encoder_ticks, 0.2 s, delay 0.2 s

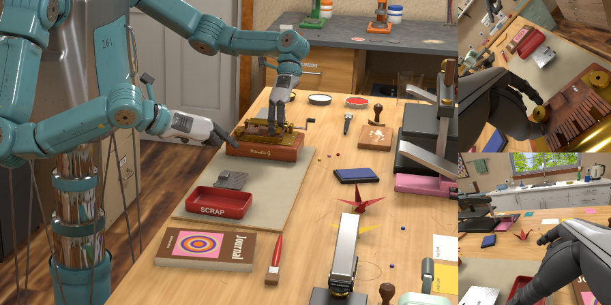R joints -2 33 11 120 64 -61 32, 438 -250 182, 15 74 -65, 99 -16 5, 72, tips 15 -12 123, 16 106 124, 6 44 75. L joints 52 24 -43 68 79 -80 -65, 513 139 92, 0 0 -100, -1 100 0, 16, tips 8 -25 125, 23 -67 126, 7 -44 72. Torso joints 425. Base. Camera 843 -1717 755, -22 90 -36, 97 25 2
2022,2420,2176,3413,2776,1359,2415,72,15,-12,123,16,106,124,6,44,75,2638,2318,1560,2819,2945,1133,1307,16,8,-25,125,23,-67,126,7,-44,72,425,0,0,2048

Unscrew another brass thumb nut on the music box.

2022,2420,2176,3413,2776,1359,2415,72,15,-12,123,16,106,124,6,43,75,2638,2318,1560,2819,2945,1133,1307,0,6,-41,124,26,-51,123,7,-44,72,425,0,0,2048
